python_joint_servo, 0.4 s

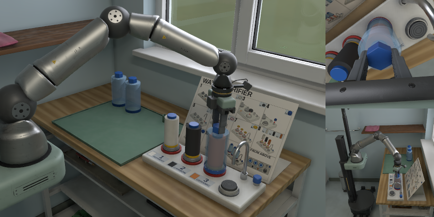R joints 9 54 -44 74 38 67 152, 566 -346 207, 0 0 -100, -46 -89 0, 37. Torso joints 573. Base. Camera -341 -938 765, 66 62 -42, 69 -72 2
arm.servo_j([0.157, 0.940, -0.770, 1.293, 0.657, 1.166, 2.649])
arm.gripper.move(0.037)
torso.move(0.573)
base.move(0.000, 0.000, 0.000)

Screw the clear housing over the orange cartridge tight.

arm.gripper.move(0.052)
